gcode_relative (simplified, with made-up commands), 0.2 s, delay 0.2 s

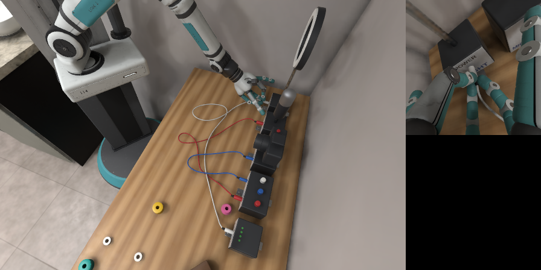R 483 593 53, 65 50 -57, -45 -35 -82, 5, tips 0 -4 142, 100 -33 140, 9 10 146, -10 10 146, -96 -31 141. Camera 868 65 719, -46 27 -85, 51 86 -1

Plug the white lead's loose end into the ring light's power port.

G91 G1 X1.5 Y1.5 Z-0.3 A2.3 B-2.8 C0.1 S0.0
M100 (index) -4.4 0.8 2.3
